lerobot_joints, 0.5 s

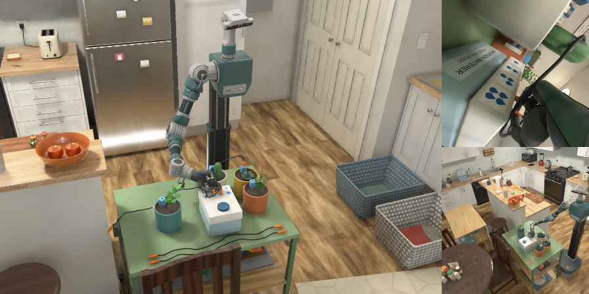R joints 14 28 5 75 105 -59 -167, 631 -266 151, 97 16 -18, -17 99 -1, 0, tips 17 37 106, 18 57 109, 7 45 63, -10 43 56, -22 42 51. Torso joints 845. Base. Camera 2091 -750 1374, -80 28 -54, 32 95 2
{"j1.pos": 13.5, "j2.pos": 28.0, "j3.pos": 4.9, "j4.pos": 74.6, "j5.pos": 104.8, "j6.pos": -59.0, "j7.pos": -166.9, "grip.pos": 0, "thumb_x.pos": 16.9, "thumb_y.pos": 36.6, "thumb_z.pos": 106.1, "index_x.pos": 18.2, "index_y.pos": 57.3, "index_z.pos": 108.8, "middle_x.pos": 6.9, "middle_y.pos": 44.7, "middle_z.pos": 63.0, "ring_x.pos": -10.0, "ring_y.pos": 42.9, "ring_z.pos": 55.9, "little_x.pos": -22.1, "little_y.pos": 42.1, "little_z.pos": 50.5, "t1.pos": 845.2, "forward.pos": 0.0, "left.pos": 0.0, "turn_left.pos": 0.0}

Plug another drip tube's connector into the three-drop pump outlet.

{"j1.pos": 17.0, "j2.pos": 33.9, "j3.pos": -2.0, "j4.pos": 75.6, "j5.pos": 101.3, "j6.pos": -60.0, "j7.pos": -153.0, "grip.pos": 8, "thumb_x.pos": 16.8, "thumb_y.pos": 29.9, "thumb_z.pos": 106.2, "index_x.pos": 17.2, "index_y.pos": 64.5, "index_z.pos": 109.0, "middle_x.pos": 6.9, "middle_y.pos": 44.7, "middle_z.pos": 64.0, "ring_x.pos": -10.2, "ring_y.pos": 43.3, "ring_z.pos": 56.5, "little_x.pos": -22.1, "little_y.pos": 42.1, "little_z.pos": 51.5, "t1.pos": 845.4, "forward.pos": 0.0, "left.pos": 0.1, "turn_left.pos": 0.0}
